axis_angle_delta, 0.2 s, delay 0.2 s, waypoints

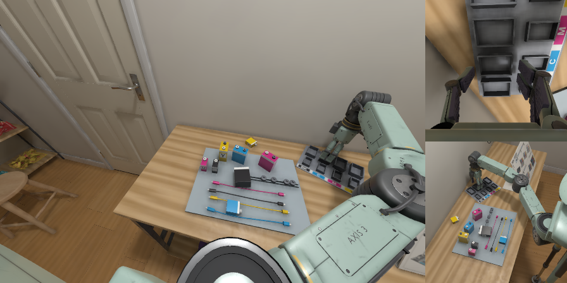R 821 -329 51, 0 0 -100, -92 40 0, 77. Base. Head 19 43. Camera 234 27 524, 69 24 -68, 33 -95 0

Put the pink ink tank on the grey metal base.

position: 0.0 0.0 0.5; rotation: -0.15 0.62 -0.77 0.1
base: 0.0 0.0 0.0
